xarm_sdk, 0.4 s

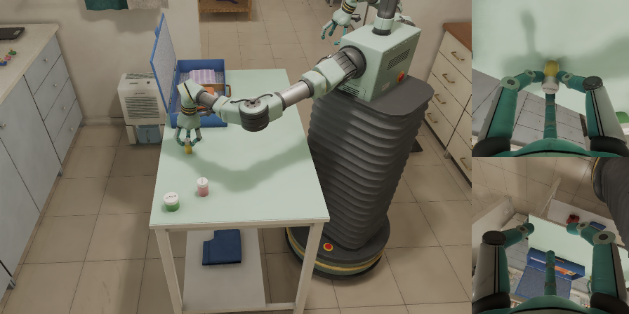R 379 -223 1080, 34 13 -93, -56 82 -9, 60, tips 0 -38 147, 33 19 147, -33 19 147. L 401 644 900, 10 7 -99, -94 -33 -12, 25, tips 0 20 147, 17 -10 146, -19 -11 147. Base. Camera -601 1302 1855, 55 -51 -66, -68 -73 -1
right.set_servo_cartesian([379.4, -223.2, 1079.6, -174.4, 20.5, -143.8])
right.set_gripper_position(357)
right.move_thumb(0.0, -37.8, 146.8)
right.move_index(32.8, 19.0, 146.5)
right.move_middle(-32.7, 19.0, 146.6)
left.set_servo_cartesian([400.9, 644.3, 900.2, -173.2, 1.7, -70.2])
left.set_gripper_position(151)
left.move_thumb(0.0, 20.0, 146.7)
left.move_index(16.8, -9.8, 146.2)
left.move_middle(-19.4, -11.2, 146.7)
base.move(0.0, 0.0, 0.0)

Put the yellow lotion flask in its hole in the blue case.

right.set_servo_cartesian([379.4, -223.4, 1079.7, -174.5, 20.6, -143.8])
right.set_gripper_position(358)
right.move_thumb(0.0, -37.9, 146.8)
right.move_index(32.9, 19.0, 146.5)
right.move_middle(-32.9, 19.0, 146.5)
left.set_servo_cartesian([401.3, 644.1, 914.1, -173.2, 1.7, -70.2])
left.set_gripper_position(63)
left.move_thumb(0.0, 13.4, 144.6)
left.move_index(10.0, -5.7, 143.3)
left.move_middle(-11.4, -6.1, 143.5)
base.move(0.0, 0.1, 0.0)
